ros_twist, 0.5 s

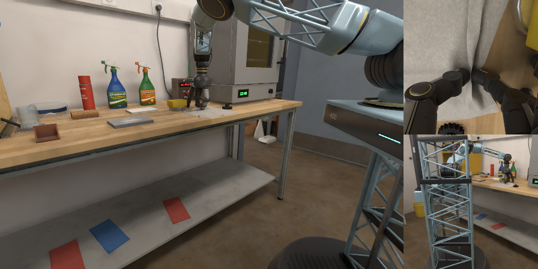R 620 -538 874, 1 -2 -100, 65 -76 2, 0, tips 0 -13 176, 30 95 176, 0 10 178, -30 95 176. Camera 494 541 1053, 11 -95 -30, -99 -11 0

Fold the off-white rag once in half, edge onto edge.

twist: {linear: {x: -0.017, y: 0.015, z: 0.030}, angular: {x: -0.11, y: -0.09, z: 0.04}}
gripper: {position: 0.000}
thumb: {thumb_x: 0.000, thumb_y: -0.008, thumb_z: 0.005}
index: {index_x: 0.000, index_y: 0.000, index_z: 0.000}
middle: {middle_x: 0.000, middle_y: 0.015, middle_z: 0.009}
ring: {ring_x: 0.000, ring_y: 0.000, ring_z: 0.000}
